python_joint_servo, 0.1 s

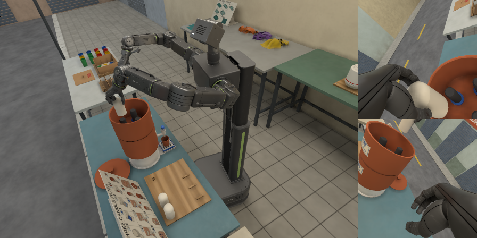R joints 122 72 -109 90 117 -69 -29, 520 -360 1185, 0 0 -100, 71 71 0, 22, tips 13 22 105, 20 57 105, 5 56 105, -8 34 56, -18 33 50. L joints 122 26 -104 83 100 -62 30, 588 42 1246, -1 0 -100, -88 47 1, 43, tips 13 -12 104, 20 -68 105, 5 -68 105, -9 -35 47, -18 -35 43. Torso joints 781. Base. Camera 456 964 1858, -13 -74 -66, -96 27 -11
right.servo_j([2.132, 1.255, -1.897, 1.569, 2.040, -1.210, -0.506])
right.gripper.move(0.022)
right.move_thumb(0.013, 0.022, 0.105)
right.move_index(0.020, 0.057, 0.105)
right.move_middle(0.005, 0.056, 0.105)
right.move_ring(-0.008, 0.034, 0.056)
right.move_little(-0.018, 0.033, 0.050)
left.servo_j([2.127, 0.458, -1.810, 1.455, 1.749, -1.083, 0.532])
left.gripper.move(0.043)
left.move_thumb(0.013, -0.012, 0.104)
left.move_index(0.020, -0.068, 0.105)
left.move_middle(0.005, -0.068, 0.105)
left.move_ring(-0.009, -0.035, 0.047)
left.move_little(-0.018, -0.035, 0.043)
torso.move(0.781)
base.move(0.000, 0.000, 0.000)

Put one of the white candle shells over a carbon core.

right.servo_j([2.133, 1.255, -1.896, 1.572, 2.041, -1.210, -0.504])
right.move_thumb(0.013, 0.021, 0.104)
right.move_ring(-0.008, 0.034, 0.055)
right.move_little(-0.018, 0.033, 0.049)
left.servo_j([2.070, 0.334, -1.831, 1.379, 1.700, -1.021, 0.594])
left.gripper.move(0.029)
left.move_thumb(0.013, -0.024, 0.102)
left.move_index(0.020, -0.062, 0.105)
left.move_middle(0.005, -0.061, 0.104)
left.move_little(-0.018, -0.034, 0.043)
